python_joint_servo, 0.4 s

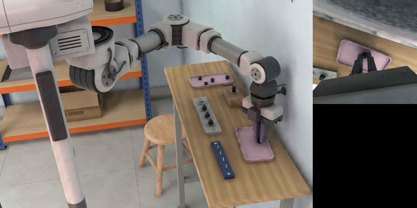R joints -37 89 94 111 92 86 87, 681 -147 825, 0 -1 -100, 33 -94 1, 14. Torso joints 597. Base. Camera 120 -1015 1579, 23 82 -52, 95 -31 -7
arm.servo_j([-0.653, 1.561, 1.640, 1.942, 1.602, 1.501, 1.510])
arm.gripper.move(0.014)
torso.move(0.597)
base.move(0.000, 0.000, 0.000)

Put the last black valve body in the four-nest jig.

arm.servo_j([-0.736, 1.630, 1.545, 1.998, 1.504, 1.560, 1.538])
arm.gripper.move(0.010)
